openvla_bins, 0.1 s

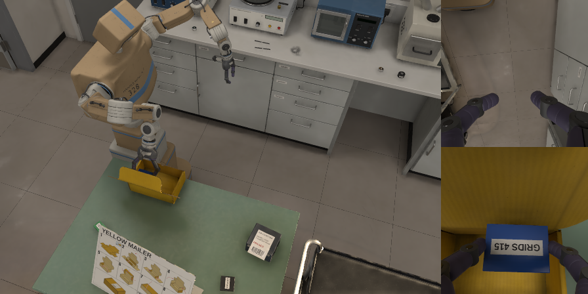R -344 128 1811, -18 90 39, -94 -27 20, 72, tips 0 -41 146, 0 47 146. L 58 -379 2186, 17 61 78, 36 -77 52, 39, tips 0 28 146, 0 -27 146. Base. Camera 2506, 1 -61 -79

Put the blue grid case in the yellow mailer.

129 135 138 128 128 128 116 128 128 128 128 128 128 128 128 128 128 128 128 80 128 128 128 128 128 128 128 128 128
